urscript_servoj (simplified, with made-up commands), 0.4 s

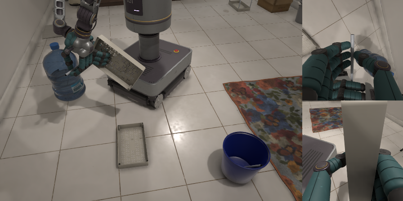R joints 61 102 52 89 -50 52 -16, 515 34 539, -21 86 -47, 95 29 11, 0, tips 0 -19 231, 37 5 229, 0 6 229, -37 7 229. L joints 4 69 3 96 14 1 85, 731 -12 568, 24 -37 -90, 21 -89 41, 6, tips 0 17 232, 37 -17 233, 0 -18 233, -37 -18 233. Torso joints 13. Camera 1332 999 1291, -59 -44 -68, -58 81 -2
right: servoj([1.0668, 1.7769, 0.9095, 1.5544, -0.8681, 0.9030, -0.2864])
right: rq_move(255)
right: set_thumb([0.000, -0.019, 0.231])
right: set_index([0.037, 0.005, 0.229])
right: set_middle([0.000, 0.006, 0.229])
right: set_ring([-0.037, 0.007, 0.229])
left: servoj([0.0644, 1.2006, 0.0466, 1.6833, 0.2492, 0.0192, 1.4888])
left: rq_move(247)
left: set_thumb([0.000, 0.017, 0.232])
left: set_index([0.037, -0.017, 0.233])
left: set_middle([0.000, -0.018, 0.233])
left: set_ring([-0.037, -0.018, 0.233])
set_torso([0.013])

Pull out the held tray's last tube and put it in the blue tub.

right: servoj([1.0688, 1.7781, 0.9082, 1.5551, -0.8661, 0.9033, -0.2849])
right: set_thumb([0.000, -0.003, 0.229])
right: set_index([0.037, -0.001, 0.227])
right: set_middle([0.000, -0.002, 0.227])
right: set_ring([-0.037, 0.000, 0.228])
left: servoj([0.0508, 1.1769, 0.0504, 1.7273, 0.2385, -0.0665, 1.4701])
left: rq_move(255)
left: set_thumb([0.000, 0.001, 0.226])
left: set_index([0.037, -0.007, 0.229])
left: set_middle([0.000, -0.008, 0.230])
left: set_ring([-0.037, -0.008, 0.230])
